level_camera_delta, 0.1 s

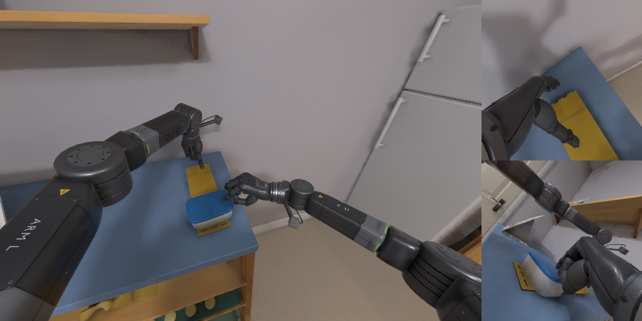R -50 396 366, -82 56 8, -56 -83 5, 0, tips 21 44 81, 18 48 125, 6 44 74, -10 40 67, -22 39 60. L -175 411 584, 10 96 -26, 34 -27 -90, 96, tips 16 21 118, 21 -112 120, 4 -113 122, -13 -113 118, -29 -108 100. Base. Head 5 28. Camera 1324, -1 57 82, 100 1 0

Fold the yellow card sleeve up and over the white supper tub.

R500500500500500500500t501501501i500501500m500500500r500500500l500500500 L501517498503500501500t499497501i500511505m500512503r500511504l501510506 B500500500
